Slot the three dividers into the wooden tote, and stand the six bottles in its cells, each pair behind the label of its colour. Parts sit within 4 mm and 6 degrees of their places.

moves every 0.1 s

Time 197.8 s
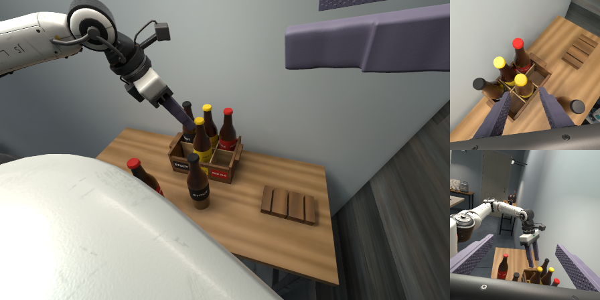C546 R519509299414523546545491589128e582566249 L473578351538589524552501414058e382530299

L463496465498513502500e480493448
L463497464499513501500e484499445
L463499464500512500500e488505442
L463501464500511499500
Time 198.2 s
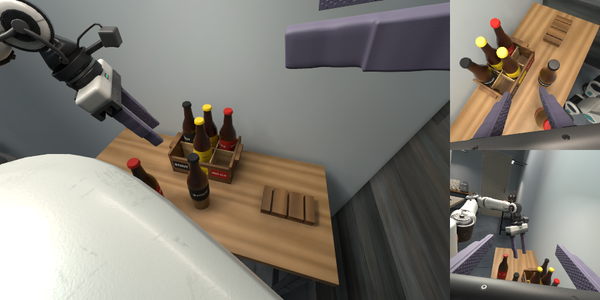C546 R519509299414523546545491589128e582566249 L457577335541590516535501406058e374529275

L465503465500510498500
L468504468500509498500
L476507476499508499500
L486508485499507500500
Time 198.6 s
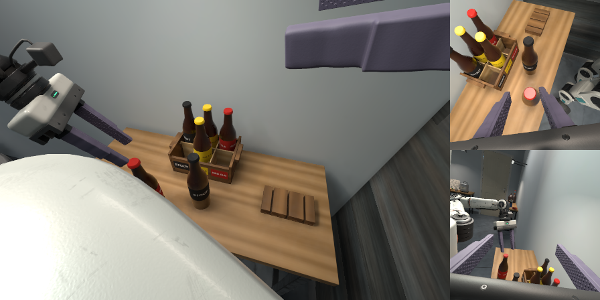C546 R519509299414523546545491589128e582566249 L443579322546588510521500402058e375534252

L494505493
hold
hold
L499500500500500500500
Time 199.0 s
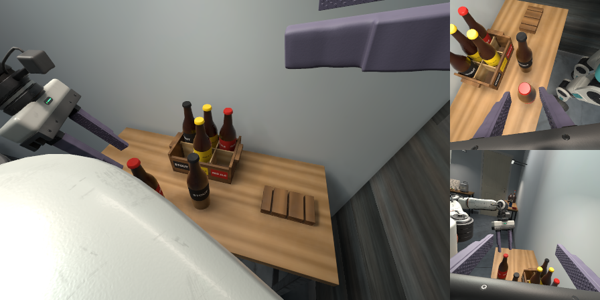C546 R519509299414523546545491589128e582566249 L442580320546588508518500402058e375535250

hold
hold
L504509501e499504504
L509519502
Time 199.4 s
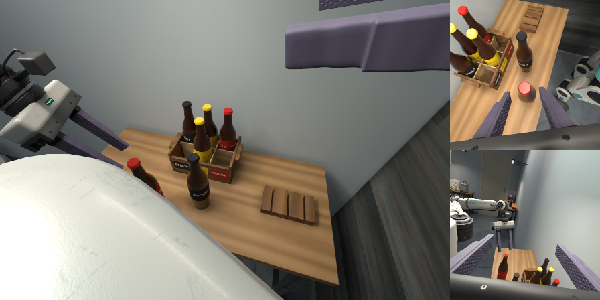C546 R519509299414523546545491589128e582566249 L442582320546588509518500402058e375536250

L514527503
L516530503
L514526502
L510519501
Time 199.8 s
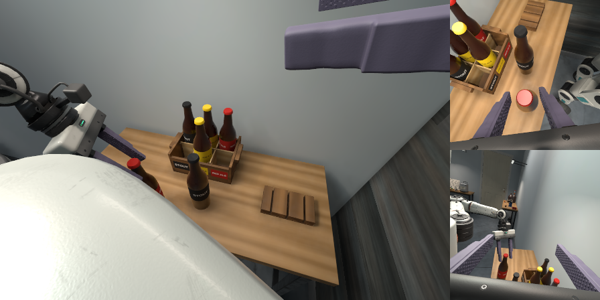C546 R519509299414523546545491589128e582566249 L449594321546588508518500402058e374536254

L505510501
hold
hold
L500499500500500500460
L500500500500500500460
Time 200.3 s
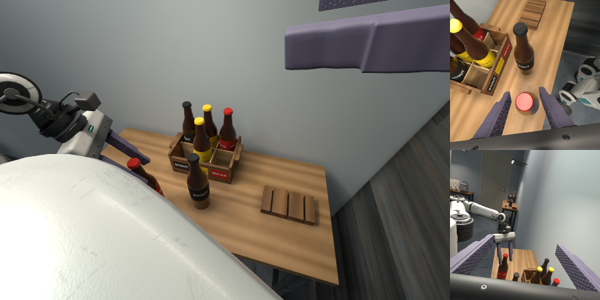C546 R519509299414523546545491589128e582566249 L450596321546588508518500402058e374536255

L500500500500500500460
L500500500500500500460
L500500500500500500465
hold
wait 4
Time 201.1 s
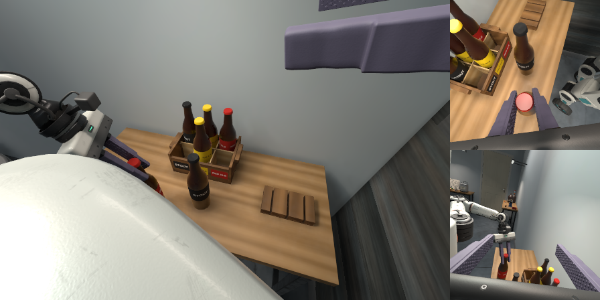C546 R519509299414523546545491589128e582566249 L450596321546588509518500402030e374536255

L500490501e499503501
L501478504e499502507
Re500500500 L506467514500499500500e498497521
Re500501500 L511460524501498500500e498494536
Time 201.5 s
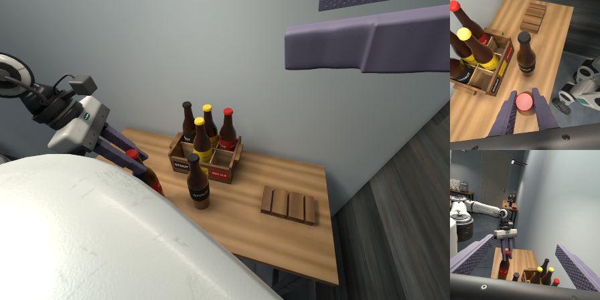C546 R519509299414523546545491589128e582566249 L451588324546589508519499402030e374536260

L518458529501498500500
L524459530501498499500
L529462526501497499500
L534463522
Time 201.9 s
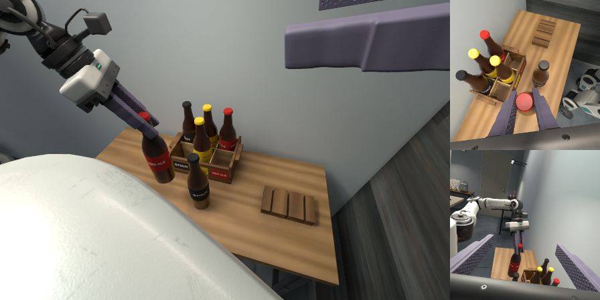C546 R519509299414523546545491589128e582566248 L461570336545589510522499402030e376532283

L539466517501498499500
L543469512501497499500
L547473508501497499500
L549479506500497499500
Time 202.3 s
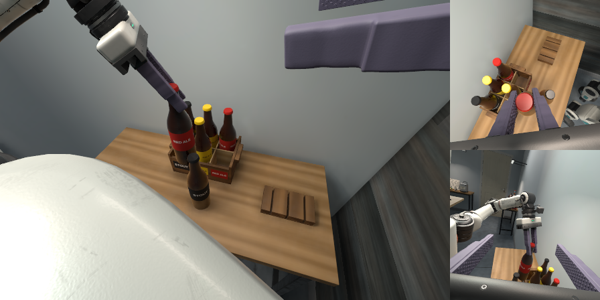C546 R519509299414523546545491589128e582566249 L479557342545589512526500403030e388532309

L550490510500495499500
L547503516500493499500
L537517523500491499500e528506524
L524527528500490499500e514505512
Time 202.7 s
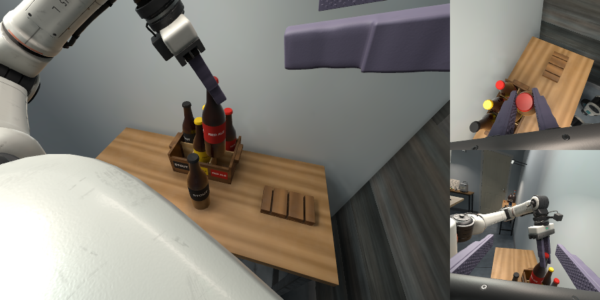C546 R519510299414523546545491589128e582567248 L499559349543589516536500407030e405536328

L512526523501491499500e504504504
L503521515501493500500
L499511506500496500500
hold
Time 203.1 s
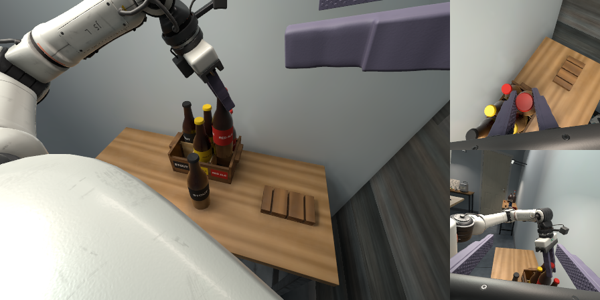C546 R519509299414523546545491589128e582566248 L503568356542588521545500411030e406537328

hold
L500498500
L500499500
L500507500
L500516499500500501500
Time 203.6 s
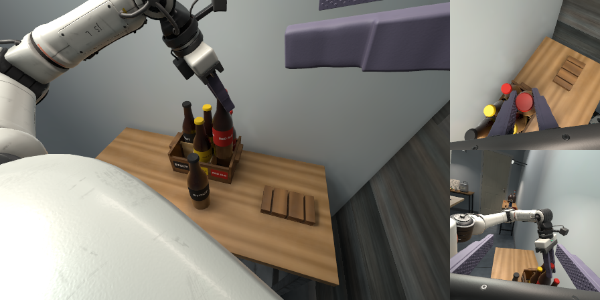C546 R519509299414523546545491589128e582566249 L503570356542588521545500411030e406538328

L499523499499500502500
L499527499
L499534500
L500539499
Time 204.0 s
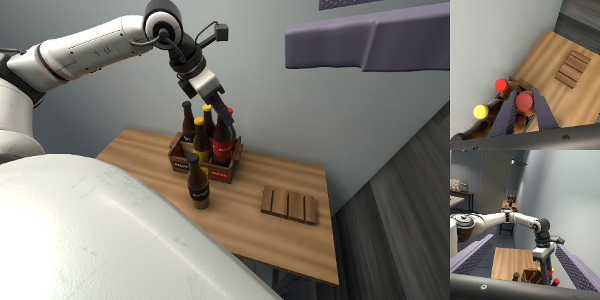C546 R519509299414523546545491589128e582566249 L503583356540589520545500411030e404539327

L499534499
L499523499
L500510499
L500502499
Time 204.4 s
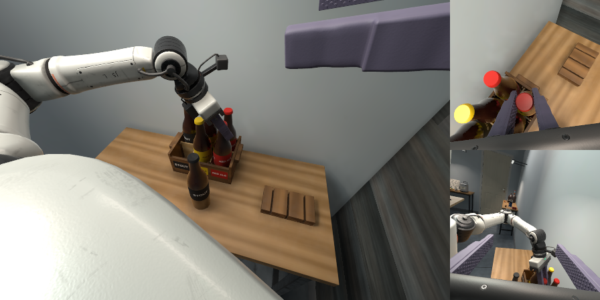C546 R519509299414523546545491589128e582566249 L503594356541589520545500411030e402541325

hold
hold
L500500500500500500516
hold
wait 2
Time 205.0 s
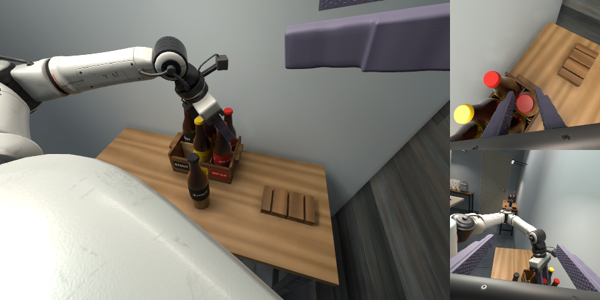C546 R519509299414523546545491589128e582566249 L503594356541589521545500411046e402541325

hold
hold
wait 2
L497492498500500500512
L495481497
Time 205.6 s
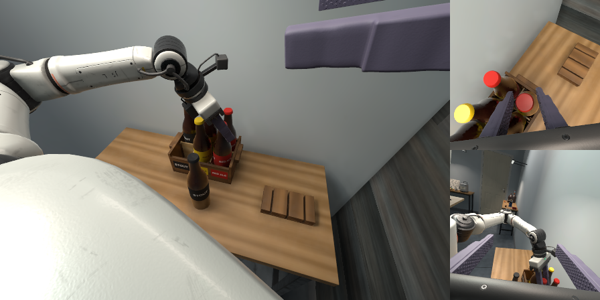C546 R519509299414523546545491589128e582566249 L502593356541589520545500411046e402540325

L493471496500501500500
L491467494500502499500
L486474488501506497500
L481485480502512496500
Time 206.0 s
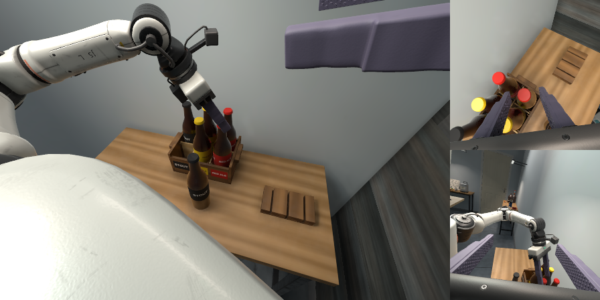C546 R519509299414523546545491589128e582566249 L498580353544588519541500409058e397537321

L476491472502515494500
L472495468502516493500e462479446
L469498465501515493500e465483439
L468501463501514493500e471489435
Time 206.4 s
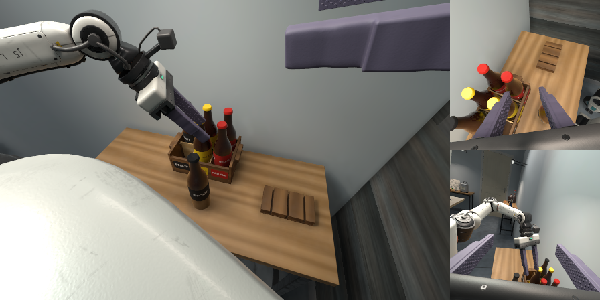C546 R519509299414523546545491589128e582566249 L486578339555583511519500402058e382528298

L470505464501514492500e479498438
L475508468500514492500
L486508479500511494500
L495507490500508496500
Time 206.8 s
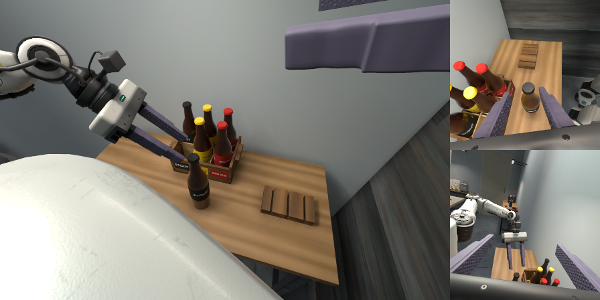C546 R519509299414523546545491589128e583566249 L476580326566575501501500400058e375529276

L499504496
L499502499499502500500
hold
hold
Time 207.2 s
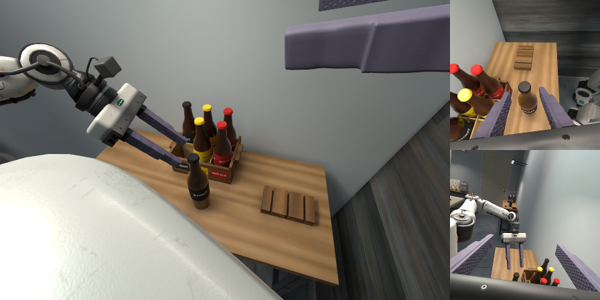C546 R519509299414523546545491589128e582566249 L475581325567574497496500400058e375530276

L507507500
L514516499
L520523499
L523525500
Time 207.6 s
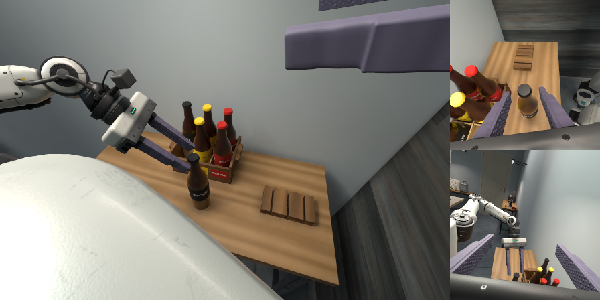C546 R519509299414523546545491589128e582566249 L481588325567574497496500400058e376529282

L520522499
L514516499
L507508500
L502502500
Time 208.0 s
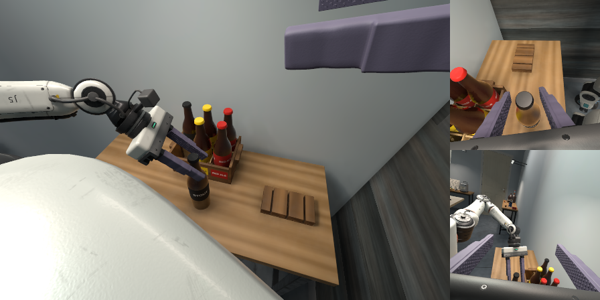C546 R519509299414523546545491589128e582566249 L487595325567574497496500400058e378529290

hold
L500500500501500500460
L500500500500500500460
L500500500500500500460
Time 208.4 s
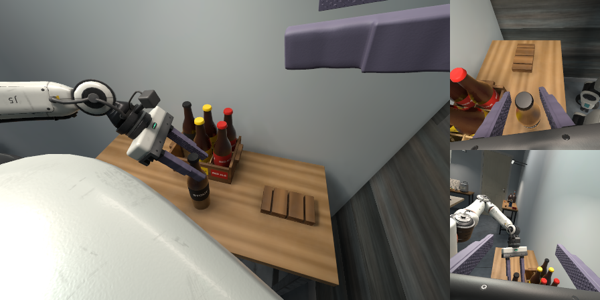C546 R519509299414523546545491589128e582566249 L487595324567574497496500400058e378529290

hold
L500500500500500500460
L499500500500500500469
hold
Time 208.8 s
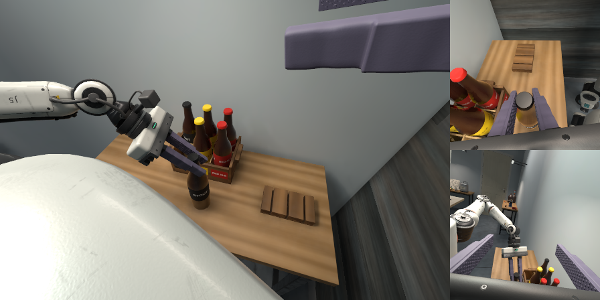C546 R519509299414523546545491589128e582566249 L487595324567574498496500400030e378529290

L500500500
hold
hold
hold
hold
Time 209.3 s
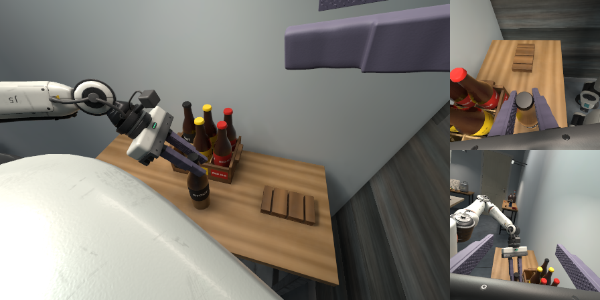C546 R519509299414523546545491589128e582566249 L487595324567574498496500400030e378529290

L499490501500499500500
L498479504500496500500
L496469512500491500500
L491463519501485500500e495501483
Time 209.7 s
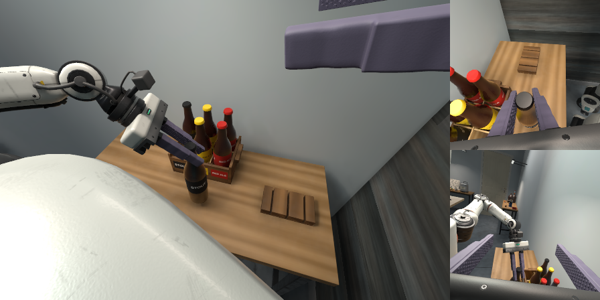C546 R519509299414523546545491589128e582566249 L486585328566575504506499400030e377528287

L487465524501482499500e495501481
L485471525501482499500
L483476525500482499500
L482478525500482500500
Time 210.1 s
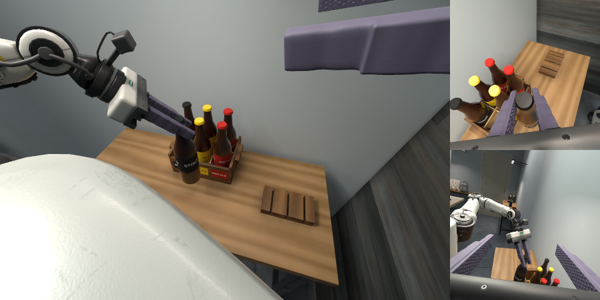C546 R519510299414523546545491589128e582567248 L479573339563575522534499406030e376527280

L481481524501481500500
L481484524501481500500
L482487523500482499500
L483490524500482499500
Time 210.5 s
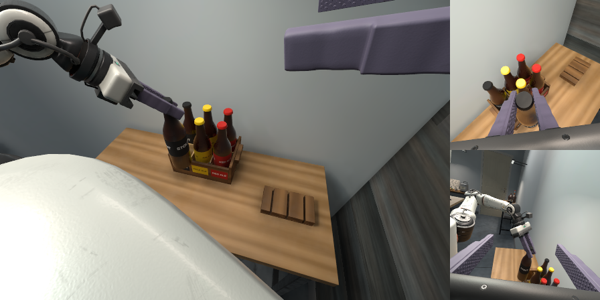C546 R519510299414523546545491589128e582567248 L471567350554574539559500419030e375523276

L486492526501482500500
L489493526500482500500
L494496526500481500500e505494519
L498498526500481500500
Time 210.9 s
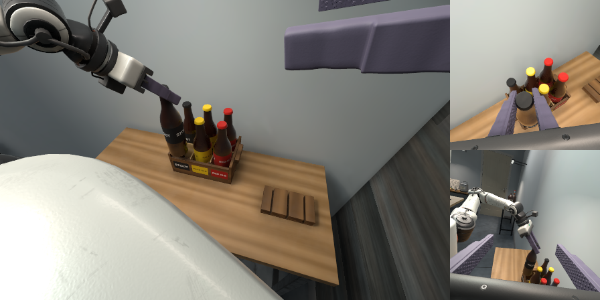C546 R519509299414523546545491589128e582566249 L467565362540575553579501439030e377519281

L501500523500482500500
L502501520500483499500
L502502513500487499500
L501502506500491499500
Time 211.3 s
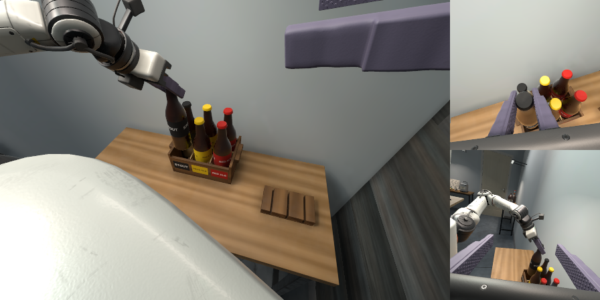C546 R519509299414523546545491589128e582566248 L467566369528574561591500458030e381519294

L500500501500495500500
hold
hold
hold
hold
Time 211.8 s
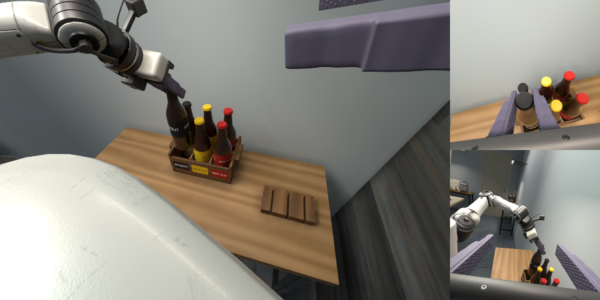C546 R519509299414523546545491589128e582566249 L467567369526574561592500461030e382520296

hold
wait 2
L499508499499500500500
L499517499
L500524499
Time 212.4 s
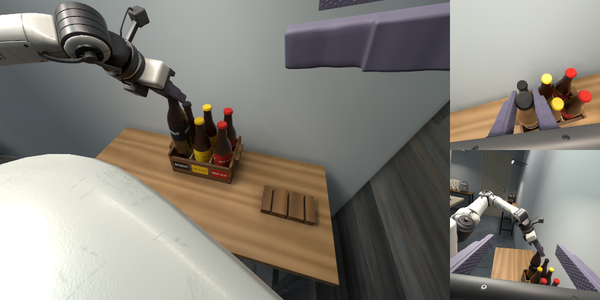C546 R519509299414523546545491589128e582566249 L467572369526575561592500461030e382520295

L500527499499500501500
L500535498
L500540498
L500534499
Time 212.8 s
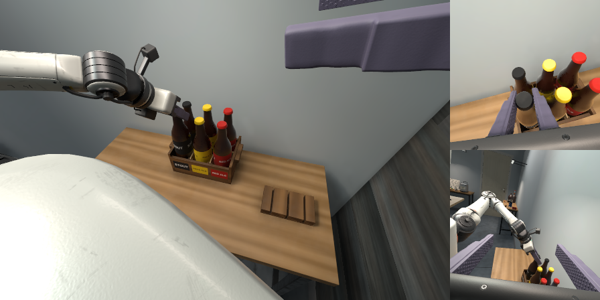C546 R519509299414523546545491589128e582566249 L467588369526575560592500461030e383520298

L500524499
L499511499
hold
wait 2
L500501500500500500516
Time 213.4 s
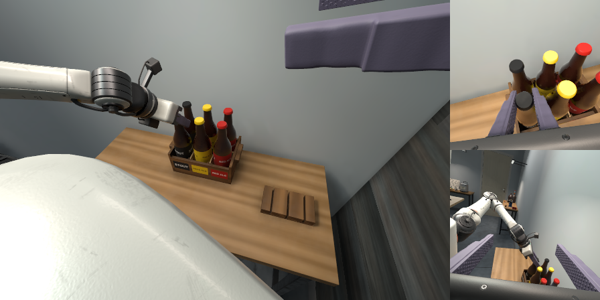C546 R519509299414523546545491589128e582566249 L467593369526575560592500461030e383521300

hold
hold
hold
hold
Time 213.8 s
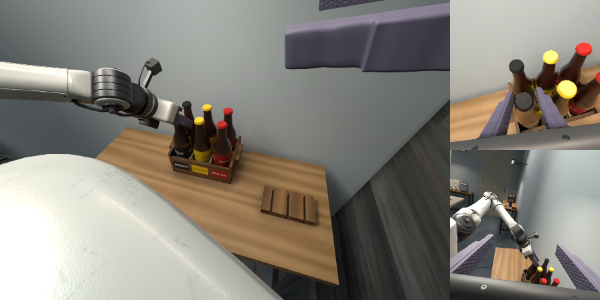C546 R519509299414523546545491589128e582566249 L467593369526575561592500461046e383521300

hold
hold
L500490500500500500512
L500479500
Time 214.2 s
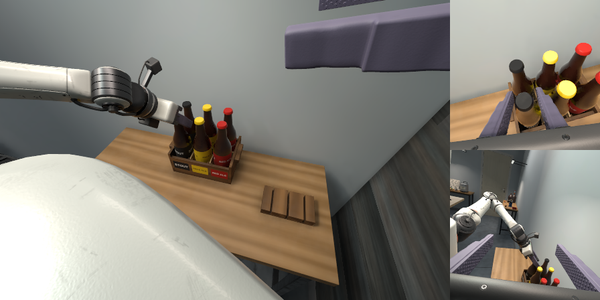C546 R519509299414523546545491589128e582566249 L467591369526575561592500461046e383521299

L501469500
L506465500500501500500
L521471500501503499500
L537481500502505499500
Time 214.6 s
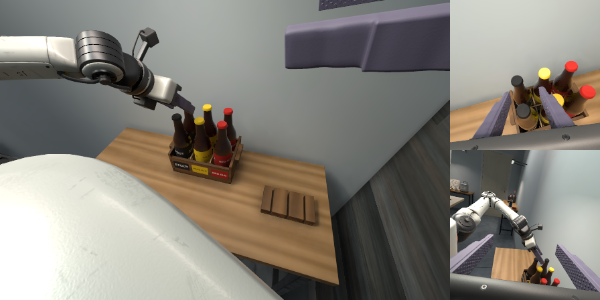C546 R519509299414523546545491589128e582566249 L471578369528575560591500459058e384521300

L548489498502507499500
L553493496502508499500
L555496493503508499500
L555499491502508499500
